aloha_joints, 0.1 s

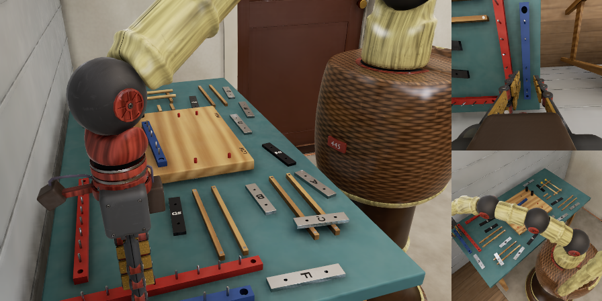R joints -15 64 13 45 0 59 -149, 807 215 73, -1 0 -100, 26 96 -1, 33. Torso joints 266. Base. Camera 909 621 488, -46 -76 -46, -85 52 -1
[-0.268, 1.111, 0.218, 0.780, 0.000, 1.036, -2.606, 0.25, 0.266, 0.000, 0.000, 0.000]

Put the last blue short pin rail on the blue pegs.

[-0.267, 1.109, 0.220, 0.782, 0.002, 1.034, -2.608, 0.25, 0.266, 0.002, 0.004, 0.000]
